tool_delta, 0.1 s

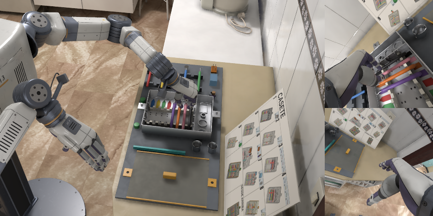R -190 810 637, 0 100 0, 94 0 -33, 96, tips 15 -12 123, 21 106 124, 4 106 125, -13 107 122, -28 104 102. L 106 1015 1033, 0 99 14, -100 -2 8, 5, tips 15 -32 125, 16 -61 125, 7 -43 71, -10 -41 63, -21 -39 57. Base. Camera 1078, 1 71 71, 100 -2 0

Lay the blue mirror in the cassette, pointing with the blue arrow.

R500500500 L450496494483501504500t500500499i500501500m500500502r500500502l500500502 B500500500
